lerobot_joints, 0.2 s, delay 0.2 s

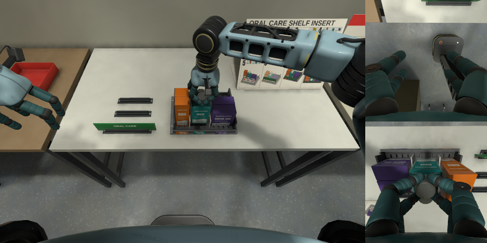R joints 93 22 -99 83 93 -82 -30, 514 -65 1031, 1 0 -100, -1 100 0, 2, tips 19 -10 129, 19 9 130, -19 13 130, -19 -15 130. L joints 138 88 -119 129 -77 103 -48, 345 333 1154, 0 0 -100, 0 -100 0, 67, tips 19 41 131, 19 -41 131, -19 -43 131, -19 43 131. Torso joints 795. Base. Head 0 57. Camera 125 2 1482, 54 0 -84, 0 -100 0
{"right_j1.pos": 93.1, "right_j2.pos": 22.1, "right_j3.pos": -99.5, "right_j4.pos": 82.8, "right_j5.pos": 93.2, "right_j6.pos": -81.9, "right_j7.pos": -30.2, "right_grip.pos": 2, "right_thumb_x.pos": 19.4, "right_thumb_y.pos": -9.5, "right_thumb_z.pos": 129.3, "right_index_x.pos": 18.6, "right_index_y.pos": 9.0, "right_index_z.pos": 129.8, "right_middle_x.pos": -18.6, "right_middle_y.pos": 12.9, "right_middle_z.pos": 130.3, "right_ring_x.pos": -18.6, "right_ring_y.pos": -14.9, "right_ring_z.pos": 130.4, "left_j1.pos": 137.8, "left_j2.pos": 87.6, "left_j3.pos": -119.3, "left_j4.pos": 128.9, "left_j5.pos": -76.9, "left_j6.pos": 103.1, "left_j7.pos": -47.8, "left_grip.pos": 60, "left_thumb_x.pos": 18.8, "left_thumb_y.pos": 41.4, "left_thumb_z.pos": 130.8, "left_index_x.pos": 18.6, "left_index_y.pos": -41.3, "left_index_z.pos": 131.0, "left_middle_x.pos": -18.6, "left_middle_y.pos": -43.0, "left_middle_z.pos": 130.8, "left_ring_x.pos": -18.6, "left_ring_y.pos": 42.8, "left_ring_z.pos": 130.8, "t1.pos": 795.2, "forward.pos": 0.0, "left.pos": 0.0, "turn_left.pos": 0.0, "pan.pos": 0.0, "tilt.pos": 57.0}

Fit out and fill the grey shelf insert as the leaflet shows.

{"right_j1.pos": 90.4, "right_j2.pos": 21.7, "right_j3.pos": -100.6, "right_j4.pos": 81.9, "right_j5.pos": 91.0, "right_j6.pos": -79.4, "right_j7.pos": -30.3, "right_grip.pos": 0, "right_thumb_x.pos": 18.4, "right_thumb_y.pos": 1.0, "right_thumb_z.pos": 124.5, "right_index_x.pos": 18.6, "right_index_y.pos": -10.2, "right_index_z.pos": 120.0, "right_middle_x.pos": -18.6, "right_middle_y.pos": -7.6, "right_middle_z.pos": 120.4, "right_ring_x.pos": -18.6, "right_ring_y.pos": 6.0, "right_ring_z.pos": 120.4, "left_j1.pos": 137.8, "left_j2.pos": 87.7, "left_j3.pos": -119.3, "left_j4.pos": 128.9, "left_j5.pos": -76.9, "left_j6.pos": 103.1, "left_j7.pos": -47.8, "left_grip.pos": 59, "left_thumb_x.pos": 18.9, "left_thumb_y.pos": 41.2, "left_thumb_z.pos": 130.8, "left_index_x.pos": 18.6, "left_index_y.pos": -41.9, "left_index_z.pos": 131.5, "left_middle_x.pos": -18.6, "left_middle_y.pos": -43.2, "left_middle_z.pos": 130.8, "left_ring_x.pos": -18.6, "left_ring_y.pos": 43.0, "left_ring_z.pos": 130.8, "t1.pos": 795.3, "forward.pos": 0.1, "left.pos": 0.0, "turn_left.pos": 0.0, "pan.pos": 0.0, "tilt.pos": 57.0}
